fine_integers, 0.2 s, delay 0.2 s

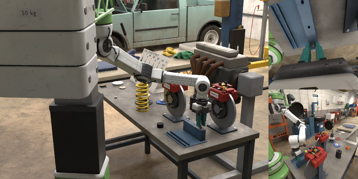R 512 -513 858, 0 0 -100, 50 -86 0, 20. Base. Camera -1291 -351 1665, 94 11 -32, 11 -99 -2
51238,-51294,85802,-30306,-8176,21,2042,0,0,0

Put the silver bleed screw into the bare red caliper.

51251,-51300,85568,-30321,-8182,10,42,2,1,-1
